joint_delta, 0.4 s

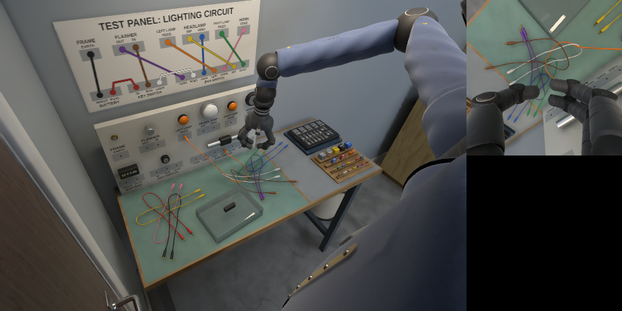R joints 101 55 -116 110 -69 -3 105, 713 -366 182, 7 2 -100, 77 63 7, 15, tips 0 -19 159, 15 18 160, -15 18 160. Torso joints 879. Base. Camera 110 247 912, 57 -47 -68, -62 -79 3

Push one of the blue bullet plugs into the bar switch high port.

R479596491484533457533501t500500500i500500500m500499500 T499 B500500500
